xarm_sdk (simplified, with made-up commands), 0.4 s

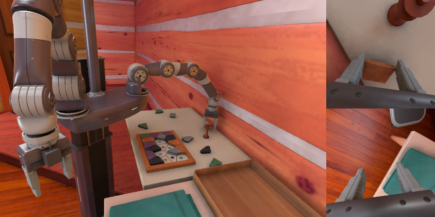R 307 -381 252, -1 0 -100, 1 100 0, 65. L 361 612 40, 2 -7 -100, -92 -39 0, 67. Base. Camera 731 -504 614, -53 76 -38, 80 59 5
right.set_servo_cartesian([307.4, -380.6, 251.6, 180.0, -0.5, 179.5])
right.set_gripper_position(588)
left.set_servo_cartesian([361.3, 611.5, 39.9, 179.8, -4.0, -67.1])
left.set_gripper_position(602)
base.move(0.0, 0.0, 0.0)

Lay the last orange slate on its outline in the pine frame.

right.set_servo_cartesian([307.2, -380.9, 251.6, 179.9, -0.4, 179.5])
left.set_servo_cartesian([361.8, 611.7, 94.8, 179.8, -4.0, -67.1])
left.set_gripper_position(530)
base.move(-0.2, 0.0, 0.0)
